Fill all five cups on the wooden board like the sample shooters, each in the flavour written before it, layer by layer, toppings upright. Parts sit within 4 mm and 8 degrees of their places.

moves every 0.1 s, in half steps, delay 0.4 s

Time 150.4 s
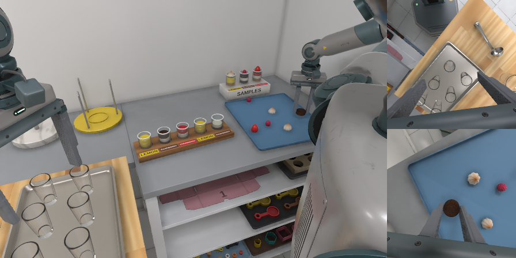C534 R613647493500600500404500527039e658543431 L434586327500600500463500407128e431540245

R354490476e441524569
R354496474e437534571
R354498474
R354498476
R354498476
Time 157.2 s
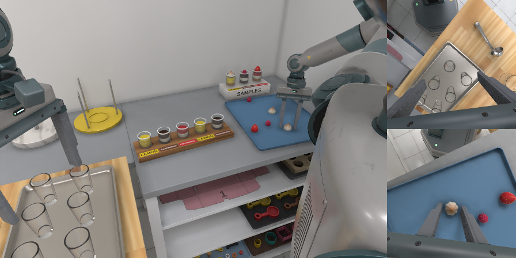C534 R596659477493597479404499527045e650546440 L434586327500600500463500407128e431540245

hold
R500482498
R500464498
R495428497
R487402494
R460392489502500500500
R426400484502498500500e490484504
R395426477502496500500
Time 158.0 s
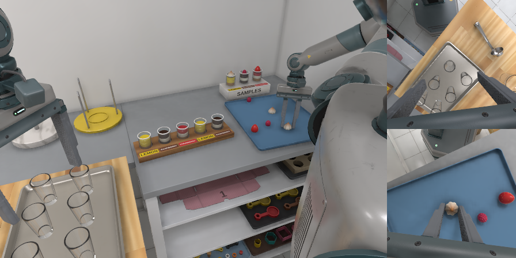C534 R596658477493597478404499527033e651546440 L434586327500600500463500407128e431540245

R374454474502494500500
R364478472504494499500
R360490473504494499500
R359496471506492499500
R359498471506492501500
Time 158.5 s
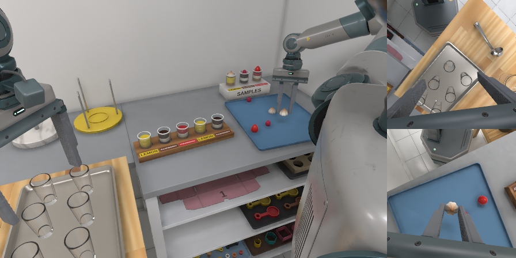C534 R586638475494598480403499526033e651540438 L434586327500600500463500407128e431540245

R361498470506492501500
R359498471506492501500
R359498471506490501500
R360498473508490501500
R360498473508490501500
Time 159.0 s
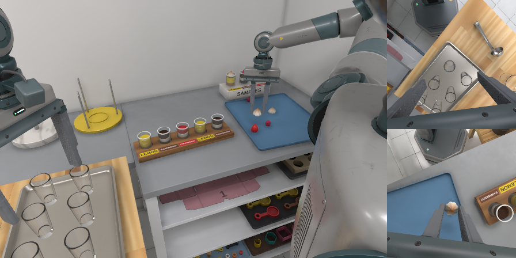C534 R557636470496598483402500521033e637547452 L434586327500600500463500407128e431539245

R359498471508490501500
R359498471508490501500e348604538
R361498470508490499500e342592526
R359498471508490499500
R361498470508490499500
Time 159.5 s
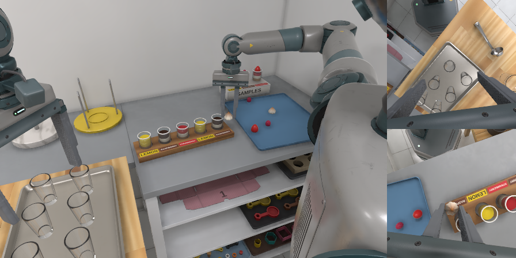C534 R528636464498599487401500514033e615566465 L434586327500600500463500407128e431539245

R359498471508490501500
R362498472508490501500
R362498472508492501500e347514481
R362498472508492501500e354488478
R362498472508492501500e360474473
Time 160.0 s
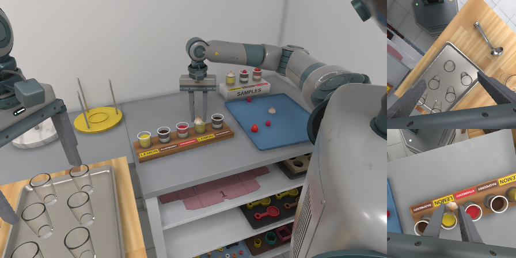C534 R499636459499600492400500507033e582585471 L434586327500600500463500407128e431539245

R364498472508492501500e362480464
R378502476506492501500
R397508479506494501500
R433514485
R460516490
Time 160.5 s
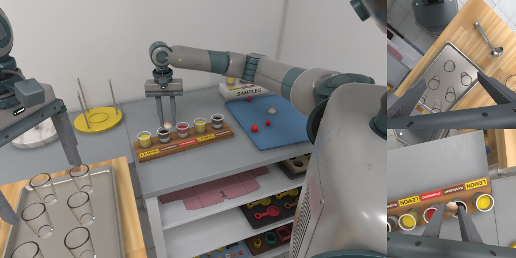C534 R469636453501600497400501501033e551588467 L434586327500600500463500407128e431539245

R485512496
hold
hold
R502500498
hold
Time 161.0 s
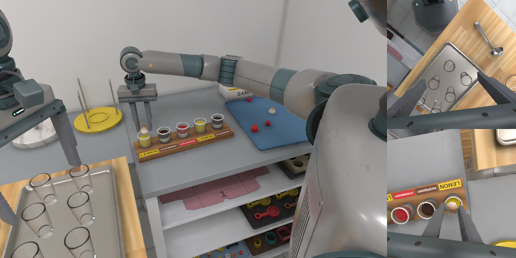C534 R450638449501600500400501497033e532587460 L434586327500600500463500407128e431539245

R502498498
R502498498
R502502498
R502508498
R502512498
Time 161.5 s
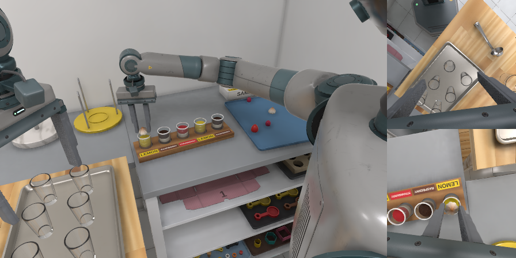C534 R449640449500600500400500497033e532587460 L434586327500600500463500407128e431539245

R502512498500498500500
R502512498
R502512498
R502510498
R502508498500500502500
hold
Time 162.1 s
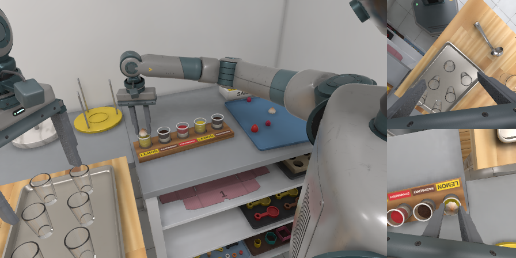C534 R449641449501600500400501497033e532588460 L434586327500600500463500407128e431539245

hold
hold
R502498498500500500513
hold
hold
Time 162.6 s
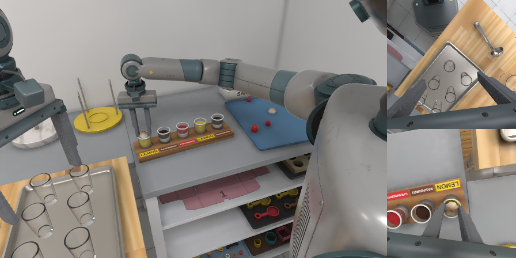C534 R449644449500600500400500496033e533589460 L434586327500600500463500407128e431539245

hold
hold
hold
R502496498500486500500
R504494497500470500500
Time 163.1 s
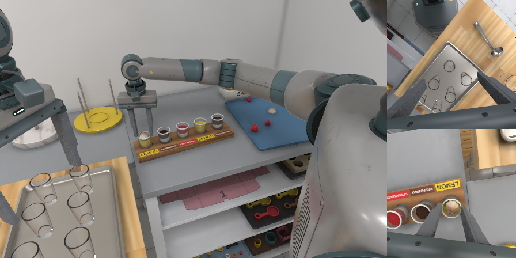C534 R449644449500600500400500496046e533589460 L434586327500600500463500407128e431539245

R502494500500448500500
R502494500500432500500
R502496498500422500500
R502498498500420500500
R502498498500418500500
R502498498500422500500
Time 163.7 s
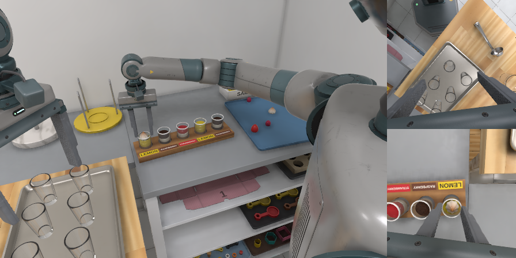C534 R449644449500600500403500478046e533589460 L434586327500600500463500407128e431539245

R502496498500444500500
hold
hold
R502498498
hold
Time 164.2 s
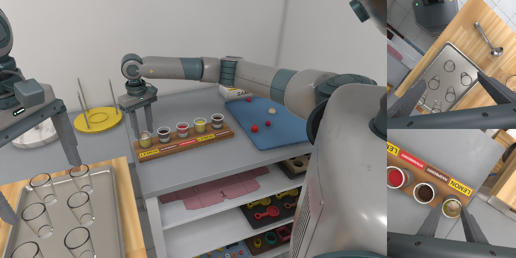C534 R449644449500600500430500428046e533587460 L434586327500600500463500407128e431539245

R502498498500500500481
hold
hold
hold
R502498498500500500519
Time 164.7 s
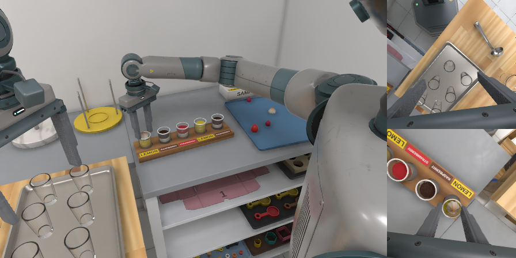C534 R449643449500600500436500423044e533587460 L434586327500600500463500407128e431539245

hold
hold
hold
hold
hold
R502482498
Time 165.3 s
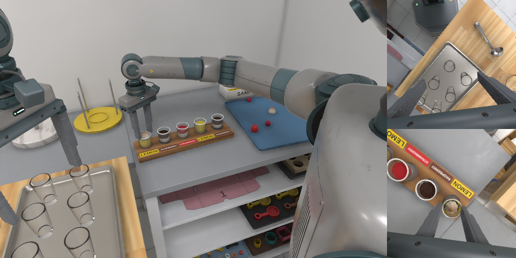C534 R449644449500600500436500423046e533587460 L434586327500600500463500407128e431539245

R508466499
R534450507
R565444515500500500487
R600452526500502500500
R621466532
R634482534500506500500
R637492534500506500500
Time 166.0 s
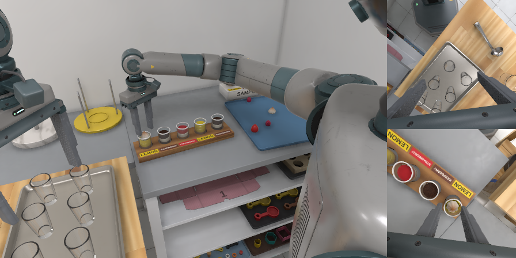C534 R451639450500600500436500423046e534585461 L434586327500600500463500407128e431539245

R637496534500508498500
R635498534500508498500
R635498534500510498500
R637498534500510498500
R637498534500510500500
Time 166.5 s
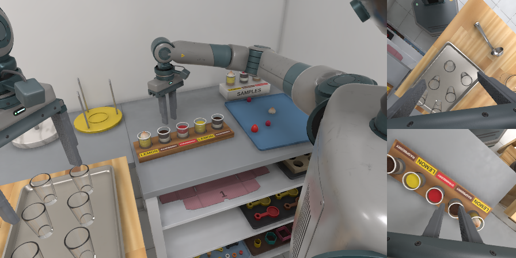C534 R477633457499600500434500425033e557582469 L434586327500600500463500407128e431539245

R637498534500510500500
R635498534500512500500
R635496534500512498500
R635496534500512498500
R635496534500512498500
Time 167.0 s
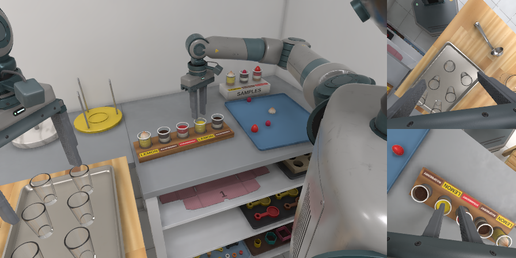C534 R505633465499600500429500430033e586578471 L434586327500600500463500407128e431539245

R637498534500510500500
R637498534500510500500
R637498534500510500500e607452439
R635500534500510500500
R633506532500510500500
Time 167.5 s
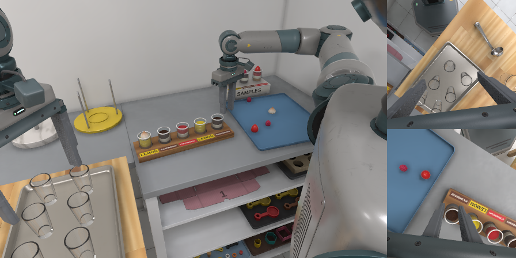C534 R533634473500600500423500436033e615568465 L434586327500600500463500407128e431540245

R631520533500508498500
R618544529500506498500
R600568526500506500500e544488462
R570584517
R540584510502502500500
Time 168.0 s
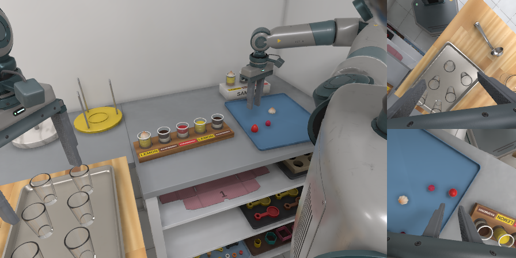C534 R561634480499600500419499442033e639557452 L434586327500600500463500407128e431540245

R517566503
R506546499
hold
hold
R502500498
